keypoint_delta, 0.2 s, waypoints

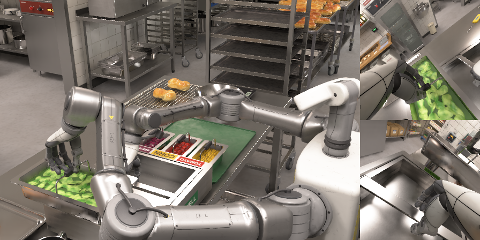R -176 821 1189, 6 99 8, -48 10 -87, 37, tips 12 9 134, 25 63 136, 7 63 135, -11 35 102. L -313 644 1029, 11 99 -6, 87 -13 -47, 8, tips 17 -39 135, 26 -64 132, 6 -64 131, -11 -77 131. Base. Camera 921, -1 44 90, 100 2 0

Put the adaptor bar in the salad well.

R500492499498501496502500504t503516501i499513500m500513500r499534526 L500497500493501504508499496t505475491i498510496m500511495r500500500 B500500500
